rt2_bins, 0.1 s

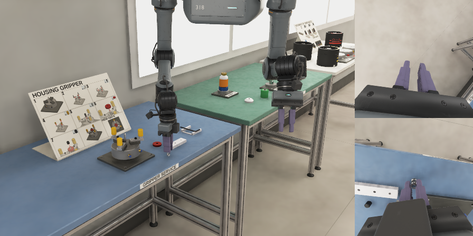R 307 -138 38, 0 0 -100, 100 0 0, 13. L 427 331 238, 42 9 -90, 22 -98 0, 22. Base. Camera 1638 402 727, -87 -33 -36, -35 94 -1

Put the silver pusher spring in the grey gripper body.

0 130 124 140 128 128 124 255 128 128 128 128 128 128 197 128 128 128
